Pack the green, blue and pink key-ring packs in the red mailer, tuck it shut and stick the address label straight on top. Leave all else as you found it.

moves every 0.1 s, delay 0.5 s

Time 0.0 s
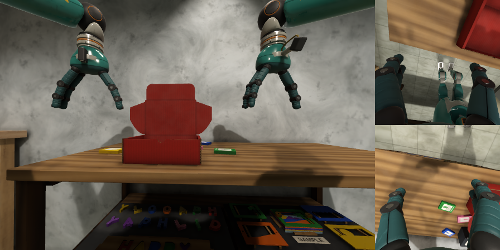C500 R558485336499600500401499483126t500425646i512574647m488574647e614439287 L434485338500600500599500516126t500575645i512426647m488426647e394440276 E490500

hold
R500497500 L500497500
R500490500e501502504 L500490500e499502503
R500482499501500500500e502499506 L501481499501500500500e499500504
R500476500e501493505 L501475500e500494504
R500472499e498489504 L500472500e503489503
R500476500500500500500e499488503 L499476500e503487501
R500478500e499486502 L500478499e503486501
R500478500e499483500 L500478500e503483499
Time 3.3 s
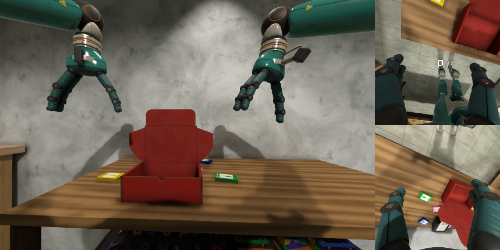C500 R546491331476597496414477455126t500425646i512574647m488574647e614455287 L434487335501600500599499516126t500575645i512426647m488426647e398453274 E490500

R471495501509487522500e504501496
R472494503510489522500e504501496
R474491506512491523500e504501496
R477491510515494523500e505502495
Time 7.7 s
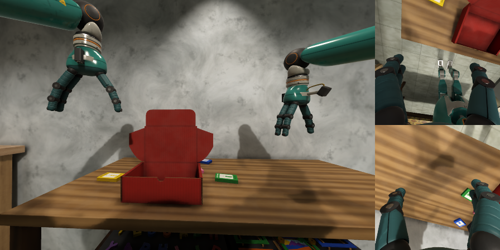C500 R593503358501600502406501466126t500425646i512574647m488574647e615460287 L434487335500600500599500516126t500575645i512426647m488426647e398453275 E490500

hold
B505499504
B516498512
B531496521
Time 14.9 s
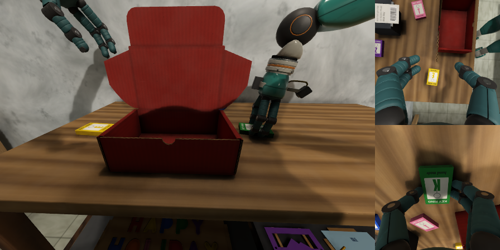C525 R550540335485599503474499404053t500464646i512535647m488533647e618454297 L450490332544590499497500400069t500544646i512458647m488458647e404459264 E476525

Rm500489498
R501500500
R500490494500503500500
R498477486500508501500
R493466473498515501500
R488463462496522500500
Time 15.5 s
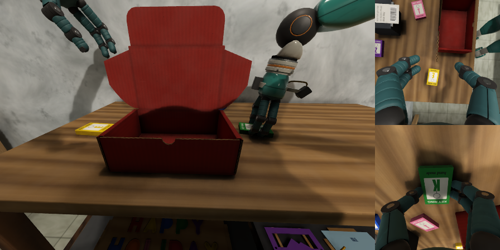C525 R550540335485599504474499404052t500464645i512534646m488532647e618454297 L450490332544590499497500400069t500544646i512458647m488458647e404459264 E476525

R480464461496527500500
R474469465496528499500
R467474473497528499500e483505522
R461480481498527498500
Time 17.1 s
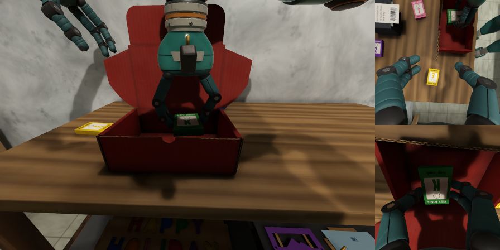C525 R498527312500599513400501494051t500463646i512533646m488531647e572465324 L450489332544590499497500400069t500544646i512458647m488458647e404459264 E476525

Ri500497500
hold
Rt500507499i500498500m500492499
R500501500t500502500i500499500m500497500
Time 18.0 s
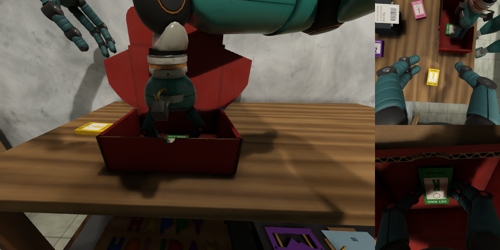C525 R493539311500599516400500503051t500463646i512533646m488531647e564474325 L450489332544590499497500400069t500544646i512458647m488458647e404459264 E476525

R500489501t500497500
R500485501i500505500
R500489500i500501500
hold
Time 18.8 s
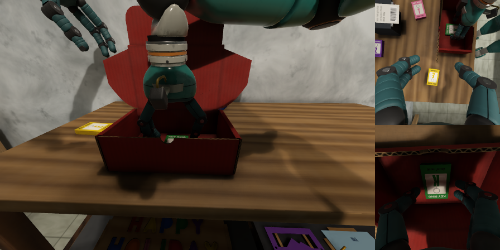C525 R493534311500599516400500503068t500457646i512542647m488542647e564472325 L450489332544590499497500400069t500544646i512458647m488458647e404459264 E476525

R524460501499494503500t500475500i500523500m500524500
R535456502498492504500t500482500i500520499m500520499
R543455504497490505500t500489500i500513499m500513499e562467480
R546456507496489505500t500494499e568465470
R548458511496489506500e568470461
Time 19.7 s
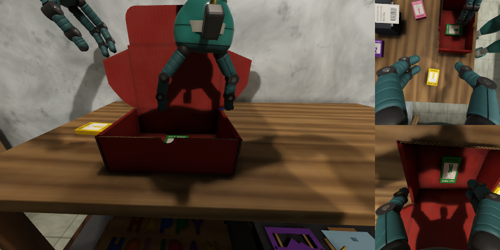C525 R507513312492599512401493491119t500432646i512568647m488568647e585458320 L450489332544590499497500400069t500544646i512458647m488458647e404459264 E476525

R530485544495497503500
R514502549495500500500
R498518549496501497500
R484534542498501494500
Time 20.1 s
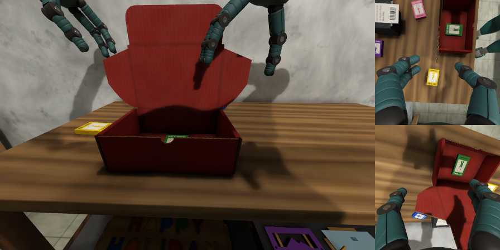C525 R528496318481598505404483477125t500428646i512570646m488570647e612446300 L450489332544590499497500400069t500544646i512458647m488458647e404459264 E476525

R474544535499501492500
R469551527501501491500e462523533
R467553520503500491500
R467552513504499491500
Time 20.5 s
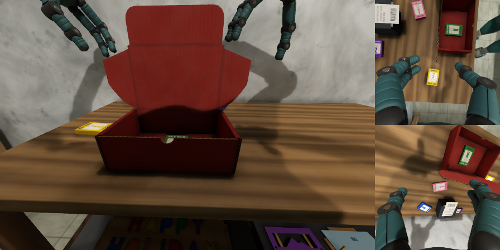C525 R541489336475597497406476475124t500429646i512570646m488570647e616445296 L450489332544590499497500400069t500544646i512458647m488458647e404459264 E476525

R470550508503498491500
R474541505503498493500
R480532502503499495500
R489518501503500497500
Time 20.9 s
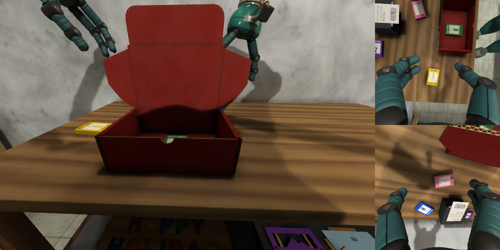C525 R532506352485599494404484477124t500429646i512570646m488570647e601455312 L450489332544590499497500400069t500544646i512458647m488458647e404459264 E476525

hold
hold
hold
R501507500t500504500i500495500m500496500
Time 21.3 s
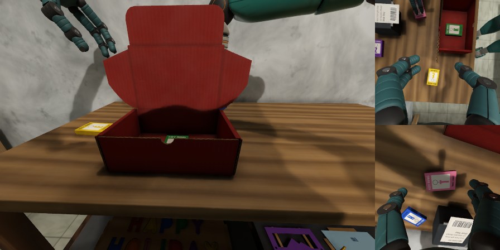C525 R518529356498600498404498474124t500429646i512570646m488570647e583467321 L450490332544590499497500400069t500544646i512458647m488458647e404459264 E476525

R502516501t500512500i500487500m500488500
R502519501
R501517500t500509500i500488500m500489500
R501512500t500505500i500488500m500489500
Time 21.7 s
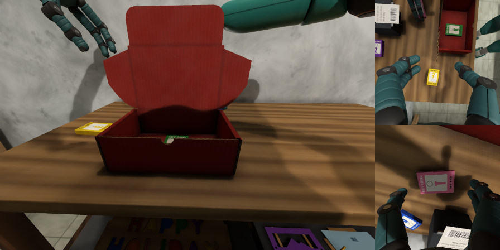C525 R517532357500600500403500474124t500429646i512570646m488570647e582468321 L450489332544590499497500400069t500544646i512458647m488458647e404459264 E476525

R500507500t500504500i500488500m500489500
Rt500505500i500490500m500489500
Rt500507499i500495500m500495500
R501502500t500508499i500495500m500495500
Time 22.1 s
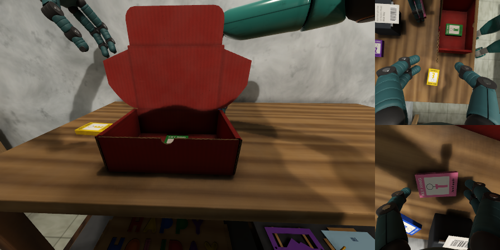C525 R517537357500600500403500474104t500439646i512559647m488560647e582470321 L450490332544590499497500400069t500544646i512458647m488458647e404459264 E476525

Rt500496500i500499500m500495500e500497500
Rt500497500m500499500
Rt500504500i500496500m500498500
Rt500511500i500493500m500494500
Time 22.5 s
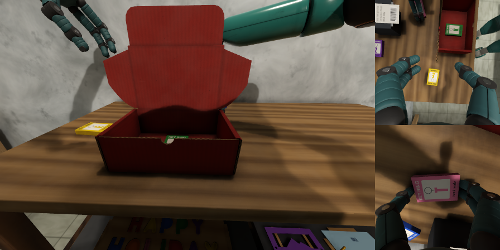C525 R517540357500600500403500474087t500445646i512548646m488550647e582472321 L450490332544590499497500400069t500544646i512458647m488458647e404459264 E476525

Rt500513500i500490500m500492500
Rt500510500m500491500
Rt500510500i500489500m500490500
R503501500
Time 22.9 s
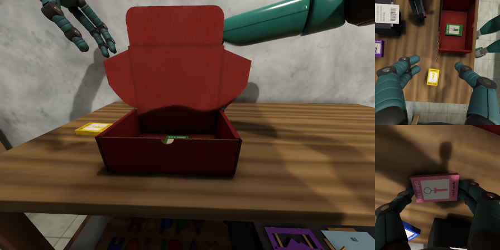C525 R517540357499600500403500474086t500444646i512547646m488547646e582471321 L450490332544590499497500400069t500544646i512458647m488458647e404459264 E476525

R512494498499497500500
R523488496499494502500
R536485491499490505500
R547488484499487506500
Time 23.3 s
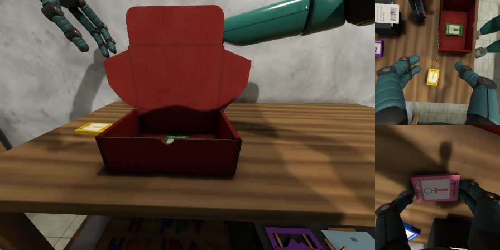C525 R517540357499600500403499474081t500448645i512547646m488547646e582471321 L450490332544590499497500400069t500544646i512458647m488458647e404459264 E476525

R553489478499486506500
R552489473500485506500
R546486467501487506500
R536483461501490505500
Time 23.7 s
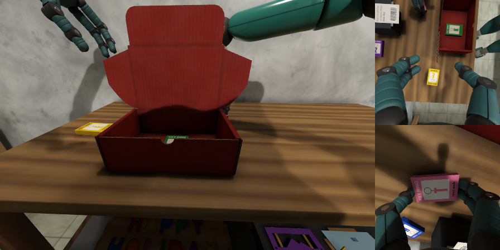C525 R524537355497600499405497468081t500448645i512545647m488546647e588469319 L450490332544590499497500400069t500544646i512458647m488458647e404459264 E476525

R519479457501495502500
R500476456501501500500
R480476459501507498500
R465477463500511497500
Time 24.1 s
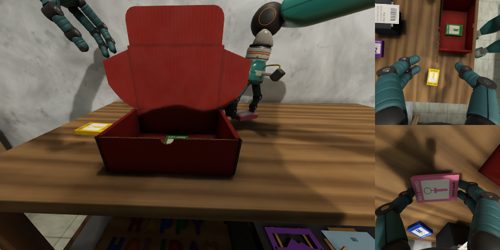C525 R546532345488599498415489449081t500448645i512545647m488546647e610460306 L450490332544590499497500400069t500544646i512458647m488458647e404459264 E476525

R454481470500514496500e479516532
R448485476499516496500e464522546
R444491481499517496500e448526553
R442496485499518496500e439524551
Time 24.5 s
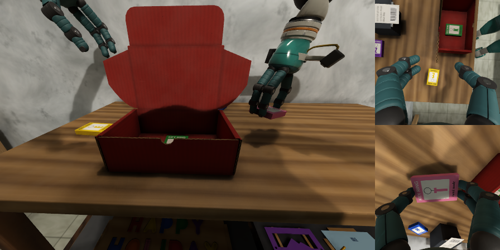C525 R551523327486599500417488445081t500448645i512545647m488546647e621447290 L450490332544590499497500400069t500544646i512458647m488458647e404459264 E476525

R441503490499519496500
R442511493498518497500
R446522497498516498500
R454530500499514499500
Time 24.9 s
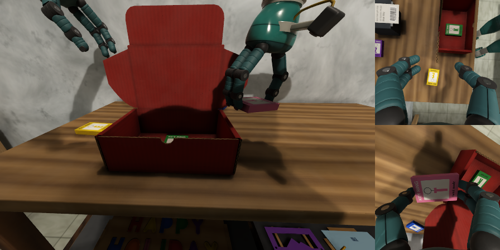C525 R531515314492600503407493464081t500448645i512545647m488546647e613451301 L450489332544590499497500400069t500544646i512458647m488458647e404459264 E476525

R467534501499511500500
R479534502499507500500
R490529502
R496522501500501501500
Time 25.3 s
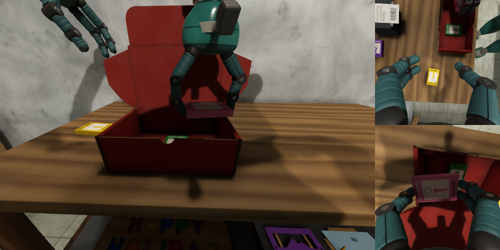C525 R506518310499600502401499489081t500448645i512545647m488546647e584462321 L450490332544590499497500400069t500544646i512458647m488458647e404459264 E476525

R498511500
R500503500
hold
hold
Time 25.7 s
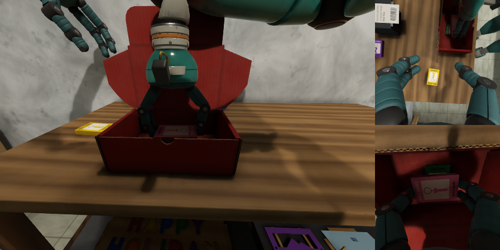C525 R493532311501600500400501504081t500448645i512545647m488546647e567472324 L450490332544590499497500400069t500544646i512458647m488458647e404459264 E476525

R500501500t500508500i500493500m500494500
Rt500503500i500498500m500498500
R500501500t500499500i500501500m500501500
Rt500498500i500502500m500502500
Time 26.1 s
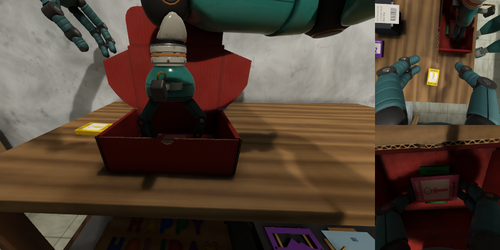C525 R493536311500600500400500504081t500448645i512545647m488546647e566475324 L450490332544590499497500400069t500544646i512458647m488458647e404459264 E476525

R500498500t500497500i500503500m500503500
R500494500t500496500i500504500m500504500
R500488500t500494500i500510500m500509500e499490501
R500485500t500497500
R500489500t500499500i500506500
Rt500501500
hold
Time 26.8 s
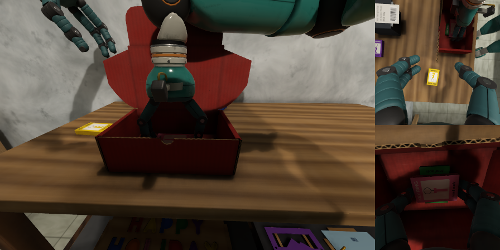C525 R493536311500600500400500504085t500445645i512547647m488548647e566475324 L450490332544590499497500400069t500544646i512458647m488458647e404459264 E476525

hold
R505487500500498500500t500503500
R513474500501496500500t500506500i500497500m500497500
R527468502502490502500t500501500i500499500m500500499
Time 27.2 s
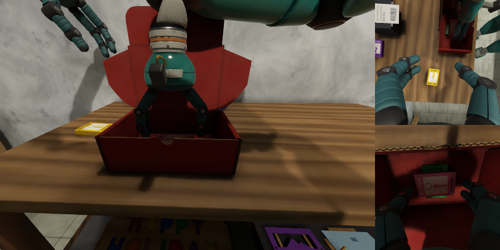C525 R493531311500600500400500504098t500441645i512556647m488556647e566472325 L450490332544590499497500400069t500544646i512458647m488458647e404459264 E476525

R542469503503483502500t500503500i500497500m500497500
R553475505504478503500t500498500i500499500m500500501
R558483508505475503500t500499500m500500501
R558491511505474503500i500501500
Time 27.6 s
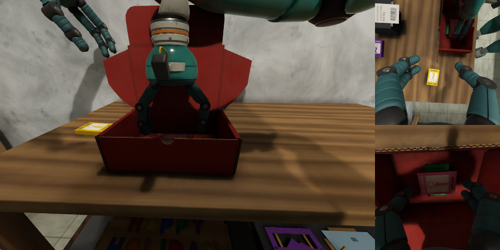C525 R494527311500600501400500502096t500443645i512557647m488556647e567471325 L450490332544590499497500400069t500544646i512458647m488458647e404459264 E476525

R556496515506474503500
R551501519506475503500m500500499
R547505523506475502500
R542508528505476502500
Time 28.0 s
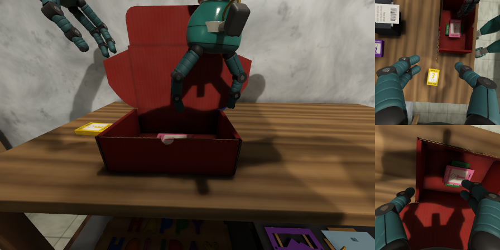C525 R513515313494600506403496475092t500445645i512554647m488555647e587461320 L450490332544590499497500400069t500544646i512458647m488458647e404459264 E476525

R538511535505478502500
R531513544505480501500
R524515551505482501500
R512516557504486501500
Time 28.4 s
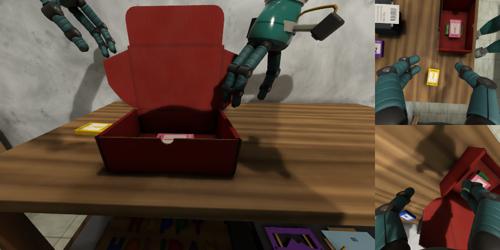C525 R536514320486598510420495441094t500444645i512555647m488555647e615451299 L450490332544590499497500400069t500544646i512458647m488458647e404459264 E476525

R502516560503491500500e484524530
R493514560502495499500e476529537
R486510560e468531540
R481510558500502498500e462530539 Le500496499
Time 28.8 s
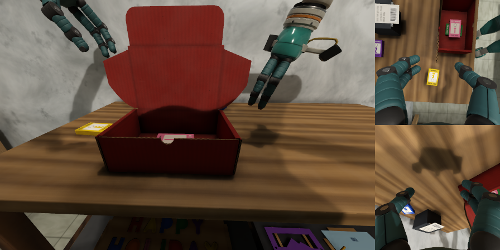C525 R551519337480597512442498418094t500444645i512555647m488555646e622444287 L450490332544590499497500400069t500544646i512458647m488458647e404459264 E476525

R478509557500504498500e454526538
R477507555500504498500
R478509549499504498500
R481506540500503498500
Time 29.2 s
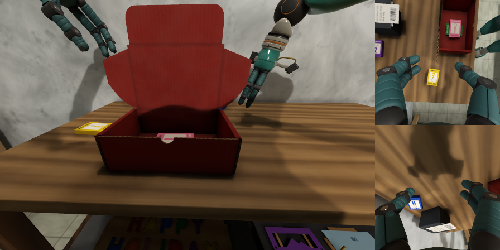C525 R551525363477597512452500412094t500444645i512555647m488555646e616453299 L450489332544590499497500400069t500544646i512458647m488458647e404459264 E476525

R486504529501502499500
R492501516
hold
R500499501
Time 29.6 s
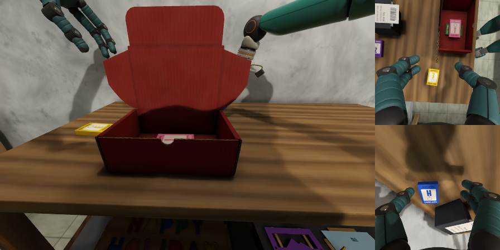C525 R542530389480597511448499415094t500444645i512555647m488555646e591468318 L450490332544590499497500400069t500544646i512458647m488458647e404459264 E476525

hold
R499500500
hold
hold
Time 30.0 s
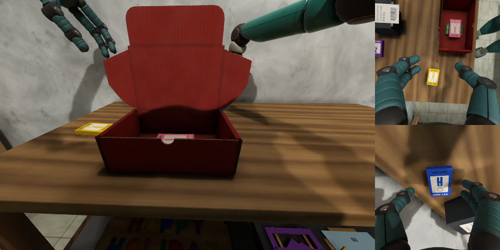C525 R538531397481597512446500416094t500444645i512555647m488555646e580470322 L450490332544590499497500400069t500544646i512458647m488458647e404459264 E476525

R499508499t500509500i500492500m500491500
R497515498t500512500i500488500m500487500
R497519498i500488500m500487500
R498517499t500506500i500488500m500487500
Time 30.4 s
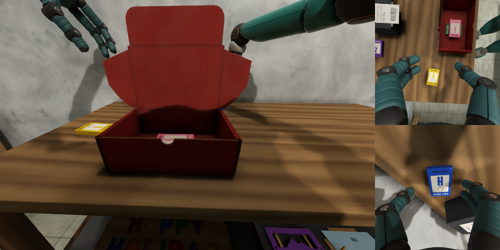C525 R538531397481597513446500416094t500444645i512555647m488555646e580470322 L450490332544590499497500400069t500544646i512458647m488458647e404459264 E476525

R499512499t500504500i500488500m500488500
R500506500t500504500i500488500m500488500
R500503500t500506500i500489500m500494500
Rt500511500i500495500m500495500
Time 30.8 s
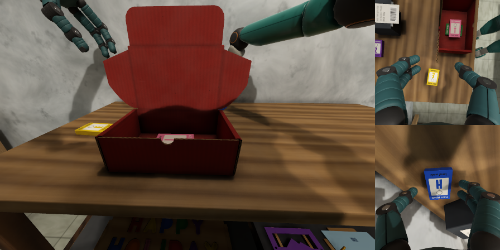C525 R537535397481597513446500416077t500453645i512547647m488546646e580472322 L450490332544590499497500400069t500544646i512458647m488458647e404459264 E476525

Rt500512500i500495500m500496500
Rt500501500i500498500m500498500
Rt500501499i500495499m500494499
Rt500505498i500492498m500491498
